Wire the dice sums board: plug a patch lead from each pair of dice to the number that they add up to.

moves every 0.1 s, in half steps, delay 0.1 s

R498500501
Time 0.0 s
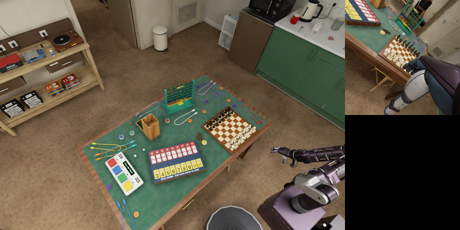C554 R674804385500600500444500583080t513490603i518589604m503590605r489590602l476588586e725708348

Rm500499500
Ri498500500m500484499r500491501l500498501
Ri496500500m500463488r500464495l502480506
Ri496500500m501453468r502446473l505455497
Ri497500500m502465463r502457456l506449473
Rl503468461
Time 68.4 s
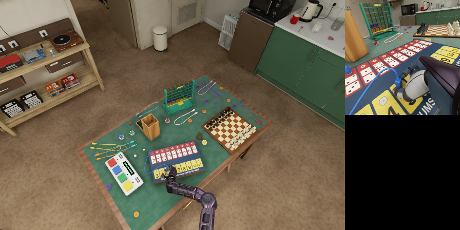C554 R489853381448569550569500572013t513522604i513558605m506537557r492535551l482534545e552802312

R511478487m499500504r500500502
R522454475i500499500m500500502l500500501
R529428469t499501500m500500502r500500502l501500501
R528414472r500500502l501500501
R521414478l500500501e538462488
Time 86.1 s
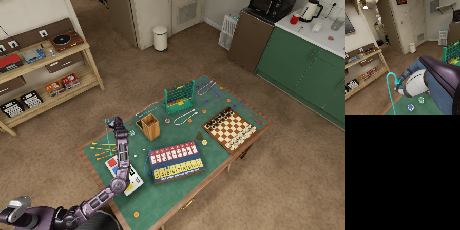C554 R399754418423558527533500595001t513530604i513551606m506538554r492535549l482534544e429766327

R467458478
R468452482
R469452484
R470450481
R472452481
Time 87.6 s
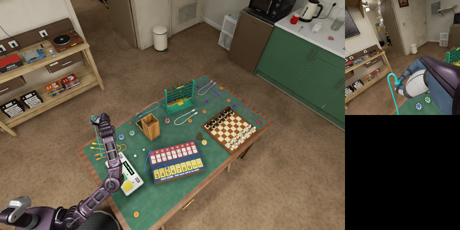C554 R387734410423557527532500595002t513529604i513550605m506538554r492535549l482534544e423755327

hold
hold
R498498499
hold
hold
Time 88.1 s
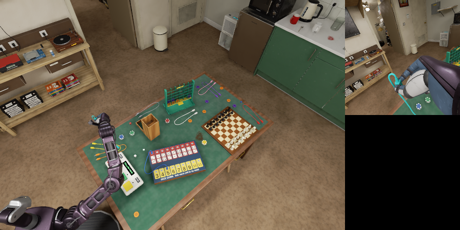C554 R387734410423557527533500595002t513529604i513550605m506538554r492535549l482534544e423755327

hold
hold
hold
hold
hold
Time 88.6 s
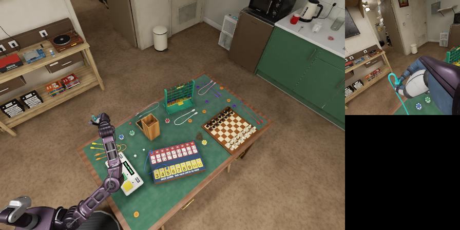C554 R387734410423557527532500595002t513529604i513550605m506538554r492535549l482534544e423755327

hold
hold
hold
hold
hold
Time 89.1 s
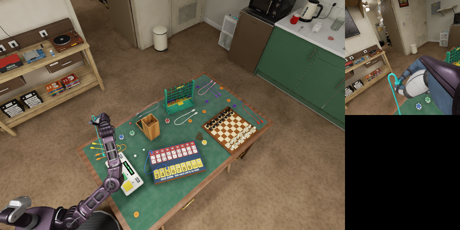C554 R387734410423557527532500595002t513529604i513550605m506538554r492535549l482534544e423755327

hold
hold
hold
hold
hold
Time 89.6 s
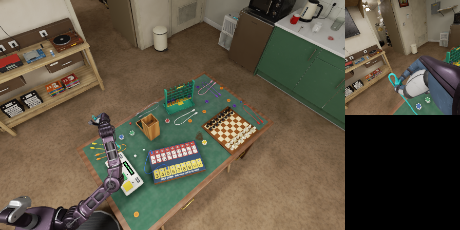C554 R387734410423557527532500595002t513529604i513550605m506538554r492535549l482534544e423755327

hold
hold
hold
hold
hold
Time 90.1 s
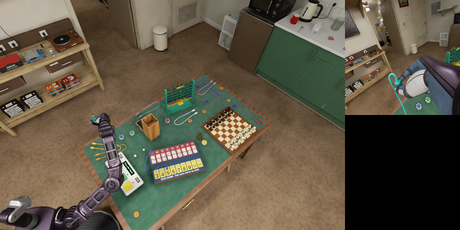C554 R387734410423557527532500595002t513529604i513550605m506538554r492535549l482534544e423755327

hold
hold
hold
hold
hold
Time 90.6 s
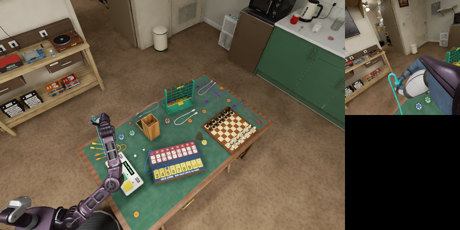C554 R387734410423557527532500595002t513529604i513550605m506538554r492535549l482534544e423755327

hold
hold
hold
hold
hold
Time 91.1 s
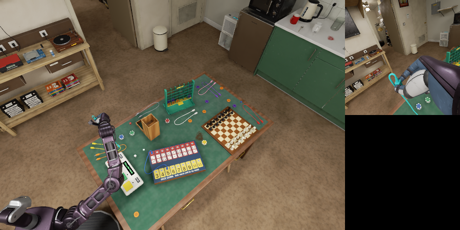C554 R387734410423557527532500595002t513529604i513550605m506538554r492535549l482534544e423755327

hold
hold
Rt499506498
hold
hold
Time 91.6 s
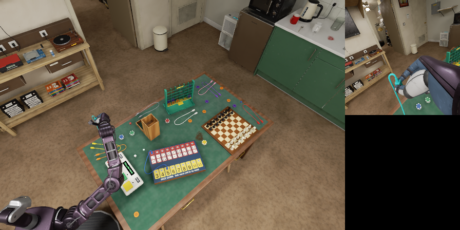C554 R387734410423557527532500595001t512529604i513550605m506538554r492535549l482534544e423755327

hold
hold
Rt502505499i501494498
hold
hold
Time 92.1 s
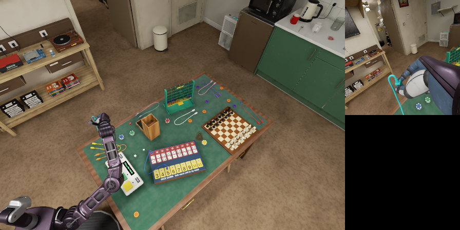C554 R387734410423557527532500595002t511529604i513550605m506538554r492535549l482534544e423755327

hold
hold
hold
hold
hold
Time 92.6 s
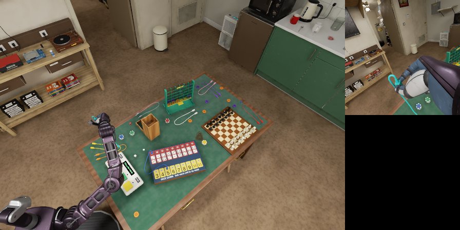C554 R387734410423557527532500595002t512529604i513550605m506538554r492535549l482534544e423755327

hold
hold
hold
hold
hold
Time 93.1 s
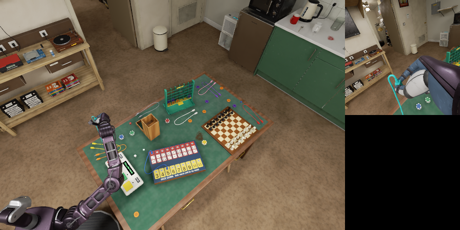C554 R387734410423557527532500595002t512529604i513550605m506538554r492535549l482534544e423755327

hold
hold
hold
hold
Rt502506498i500495498
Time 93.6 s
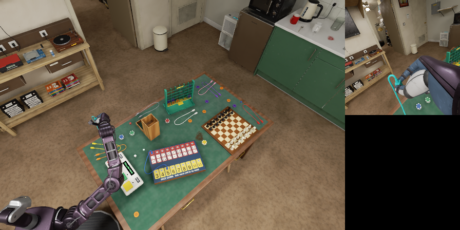C554 R387734410423557527532500595002t512529604i513550605m506538554r492535549l482534544e423755327

hold
hold
hold
hold
hold
